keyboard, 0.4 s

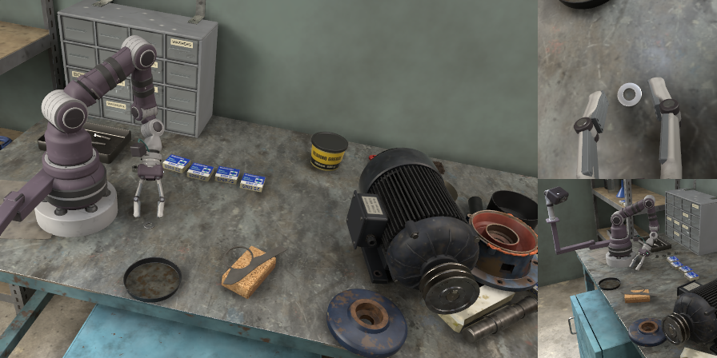R -183 680 833, 9 69 -72, -99 0 -13, 37. Camera 711, 7 56 83, 99 -12 0

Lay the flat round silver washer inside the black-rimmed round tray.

> d1 f1 s1
